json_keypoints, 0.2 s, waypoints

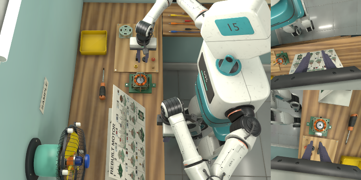R 360 -299 120, 0 1 -100, 99 -17 0, 26. L 339 176 283, 0 0 -100, 16 99 0, 51. Base. Camera 526 628 1578, -6 -46 -89, -99 14 -1
{"right": {"points": [360.3, -300.2, 239.9, 337.6, -295.4, 119.9, 383.1, -303.4, 119.9]}, "left": {"points": [338.9, 176.8, 403.2, 344.7, 211.4, 283.1, 333.0, 141.5, 283.3]}, "base": [0.0, 0.0, 0.000]}

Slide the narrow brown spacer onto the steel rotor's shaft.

{"right": {"points": [345.9, -345.5, 210.9, 323.0, -341.4, 90.9, 368.5, -349.3, 90.9]}, "left": {"points": [338.9, 176.8, 403.1, 344.7, 211.5, 283.1, 333.1, 141.6, 283.2]}, "base": [-0.1, 0.0, 0.000]}
